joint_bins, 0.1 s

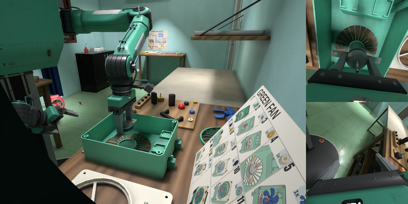R joints -20 6 -17 127 -126 92 -120, 268 -5 792, -13 81 -57, 60 52 61, 110. L joints 91 15 -114 89 92 -66 82, 581 16 852, 0 0 -100, 15 -99 0, 59. Torso joints 651. Base. Camera 922 -406 1153, -44 82 -37, 88 47 -1

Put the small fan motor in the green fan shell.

128 128 128 128 128 128 128 255 125 127 127 126 125 130 128 114 128 128 128 128
